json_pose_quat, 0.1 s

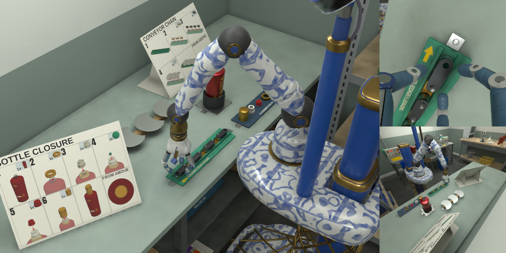R 392 210 40, -1 -1 -100, 100 -6 -1, 53, tips 0 -34 147, 30 17 147, -30 17 147. Base. Camera -360 1182 1253, 45 -62 -64, -81 -59 0
{"arm": {"position": [0.392, 0.210, 0.040], "rotation": [0.001, 0.729, 0.685, -0.005], "gripper": 0.053, "thumb": [0.000, -0.034, 0.147], "index": [0.030, 0.017, 0.147], "middle": [-0.030, 0.017, 0.147]}, "base": [0.000, 0.000, 0.000]}

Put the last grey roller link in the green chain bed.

{"arm": {"position": [0.404, 0.203, 0.066], "rotation": [0.001, 0.718, 0.696, -0.005], "gripper": 0.082, "thumb": [0.000, -0.052, 0.147], "index": [0.044, 0.026, 0.147], "middle": [-0.045, 0.026, 0.146]}}
